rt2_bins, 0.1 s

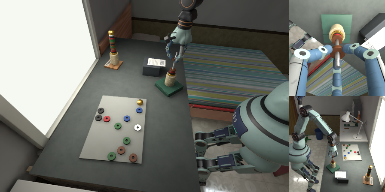R 414 -164 209, 1 0 -100, 34 -94 1, 25, tips 0 -19 146, 18 11 146, -18 11 145. Base. Camera 445 460 573, 12 -66 -74, -97 -24 5

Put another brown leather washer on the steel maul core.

0 128 128 117 128 128 128 238 128 128 128 128 128 128 128 128 128 128 128 128
